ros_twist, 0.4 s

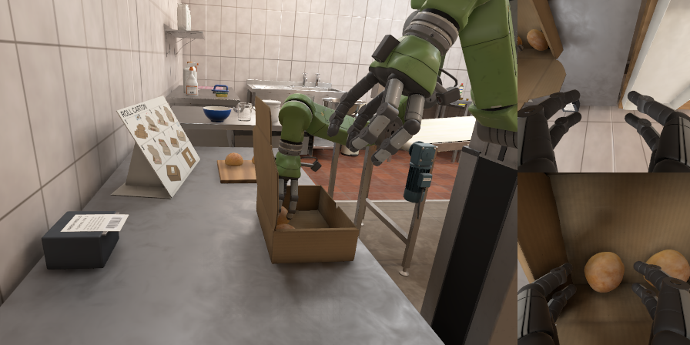R 519 -46 33, 10 0 -99, 0 100 0, 88, tips 18 -52 147, 18 51 147, -18 52 147, -18 -52 147. L 505 326 302, 49 0 -87, 0 100 0, 66, tips 19 41 143, 18 -41 143, -18 -41 143, -18 41 143. Base. Camera 702 749 404, -14 -93 -33, -99 13 5

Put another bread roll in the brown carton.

right_twist: {linear: {x: -0.008, y: -0.038, z: 0.172}, angular: {x: 0.00, y: 0.00, z: 0.00}}
right_gripper: {position: 0.091}
right_thumb: {thumb_x: 0.000, thumb_y: 0.000, thumb_z: 0.000}
right_index: {index_x: 0.000, index_y: 0.000, index_z: 0.000}
right_middle: {middle_x: 0.000, middle_y: 0.000, middle_z: 0.000}
right_ring: {ring_x: 0.000, ring_y: 0.000, ring_z: 0.000}
left_twist: {linear: {x: 0.000, y: 0.000, z: 0.000}, angular: {x: 0.00, y: 0.00, z: 0.00}}
left_gripper: {position: 0.066}
left_thumb: {thumb_x: 0.000, thumb_y: 0.000, thumb_z: 0.000}
left_index: {index_x: 0.000, index_y: 0.000, index_z: 0.000}
left_middle: {middle_x: 0.000, middle_y: 0.000, middle_z: 0.000}
left_ring: {ring_x: 0.000, ring_y: 0.000, ring_z: 0.000}
cmd_vel: {linear: {x: 0.000, y: 0.000}, angular: {z: 0.000}}
